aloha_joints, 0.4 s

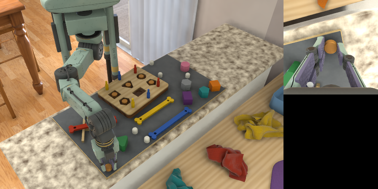R joints 29 102 -85 48 96 -102 10, 892 -45 44, 0 0 -100, 19 -98 0, 24. Torso joints 577. Base. Camera 1500 -88 954, -71 20 -68, 28 96 0
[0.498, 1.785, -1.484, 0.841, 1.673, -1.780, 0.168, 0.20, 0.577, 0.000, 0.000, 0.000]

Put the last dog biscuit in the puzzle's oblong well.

[0.592, 1.864, -1.438, 1.086, 1.778, -1.829, 0.377, 0.18, 0.577, 0.000, 0.000, 0.000]
